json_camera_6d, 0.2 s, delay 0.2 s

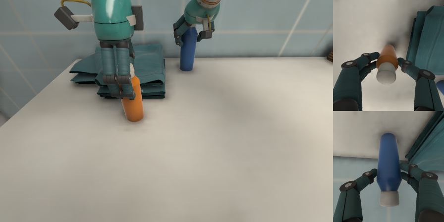R 79 -242 473, -11 14 98, -98 15 -13, 47, tips 0 -32 145, 12 31 146, -12 33 147. L -80 -55 293, -1 74 67, -1 -67 74, 38, tips 0 27 145, 12 -27 146, -12 -29 146. Base. Head 0 42. Camera 248, 0 -74 -67
{"right": {"position": [0.079, -0.242, 0.473], "rotation": [0.163, 0.979, -0.121, -0.980, 0.147, -0.134], "gripper": 0.047, "thumb": [0.000, -0.032, 0.145], "index": [0.012, 0.031, 0.146], "middle": [-0.012, 0.033, 0.147]}, "left": {"position": [-0.080, -0.055, 0.293], "rotation": [-1.000, -0.002, -0.019, -0.013, -0.668, 0.744], "gripper": 0.038, "thumb": [0.000, 0.027, 0.145], "index": [0.012, -0.027, 0.146], "middle": [-0.012, -0.029, 0.146]}, "base": [0.000, 0.000, 0.000], "head": [0.000, 0.735]}

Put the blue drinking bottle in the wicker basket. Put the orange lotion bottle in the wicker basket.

{"right": {"position": [0.077, -0.243, 0.473], "rotation": [0.164, 0.979, -0.120, -0.980, 0.147, -0.134], "gripper": 0.032, "thumb": [0.000, -0.019, 0.142], "index": [0.012, 0.022, 0.144], "middle": [-0.012, 0.021, 0.145]}, "left": {"position": [-0.080, -0.055, 0.293], "rotation": [-1.000, -0.002, -0.019, -0.013, -0.668, 0.744], "gripper": 0.023, "thumb": [0.000, 0.015, 0.142], "index": [0.012, -0.019, 0.144], "middle": [-0.012, -0.019, 0.144]}, "base": [0.000, 0.000, 0.000], "head": [0.000, 0.734]}
